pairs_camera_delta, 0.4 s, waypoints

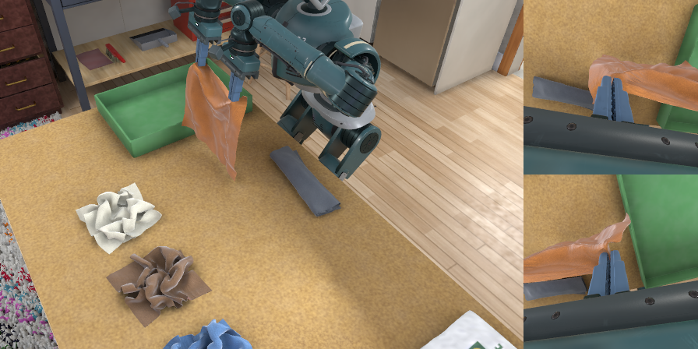R -169 -315 1357, -19 77 60, -51 -60 62, 3. L -70 -200 1240, -18 78 60, -51 -59 62, 2. Base. Camera 999, 1 -73 -69

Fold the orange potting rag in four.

R: position x=+56 y=+8 z=-4 grip=+1 | L: position x=+57 y=+8 z=-4 grip=+1 | base forward=+0 left=+0 turn_left=+0.0
